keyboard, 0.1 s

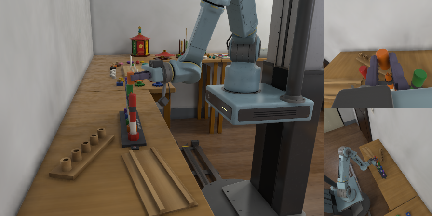R -85 170 842, -90 5 -43, -43 1 90, 19. Base. Camera 361, 0 30 95, 100 0 0

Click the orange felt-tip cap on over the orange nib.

> f3 x19
